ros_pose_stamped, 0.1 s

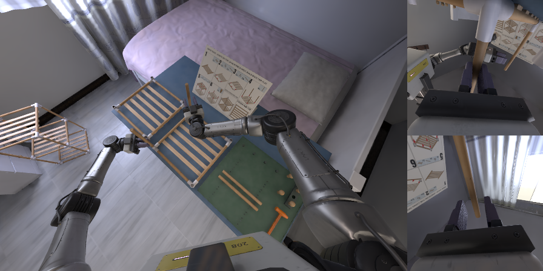R 638 -13 197, 99 12 0, -12 99 0, 36. L 488 247 104, -11 -99 2, 99 -11 -1, 14. Base. Camera 215 -10 784, 36 -6 -93, -17 -98 0
right_pose: {position: {x: 0.6377, y: -0.0127, z: 0.1965}, orientation: {x: -0.043, y: 0.705, z: 0.043, w: 0.707}}
right_gripper: {position: 0.0364}
left_pose: {position: {x: 0.4883, y: 0.2473, z: 0.1043}, orientation: {x: 0.521, y: 0.467, z: -0.535, w: 0.474}}
left_gripper: {position: 0.0143}
base: {forward: 0.0000, left: 0.0000, turn_left: 0.000}

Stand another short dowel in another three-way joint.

right_pose: {position: {x: 0.6379, y: -0.0128, z: 0.1964}, orientation: {x: -0.043, y: 0.705, z: 0.044, w: 0.706}}
left_pose: {position: {x: 0.4884, y: 0.2473, z: 0.1023}, orientation: {x: 0.521, y: 0.466, z: -0.535, w: 0.474}}
left_gripper: {position: 0.0363}
base: {forward: -0.0001, left: -0.0001, turn_left: 0.000}
